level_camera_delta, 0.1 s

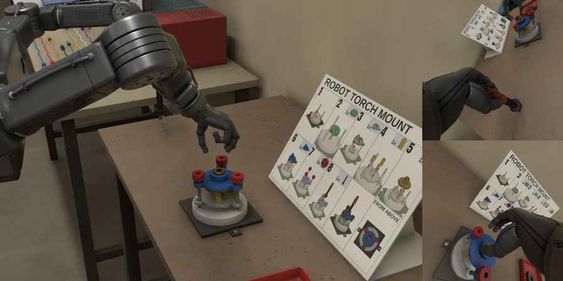R 0 557 1046, 0 100 0, 98 0 20, 37, tips 13 15 104, 20 64 105, 5 64 105, -9 34 56, -18 33 50. L -160 525 1406, 0 100 0, -90 0 43, 15, tips 13 -24 104, 17 -53 106, 4 -51 105, -10 -45 102, -23 -46 92. Base. Camera 715, -1 46 89, 100 2 0

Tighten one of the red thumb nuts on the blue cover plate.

R493500492501457501500t500500500i500501500m500500500r500500500l501500499 L500499500500500500485t502485495i500513495m500501499r500500500l500500500 B500500500
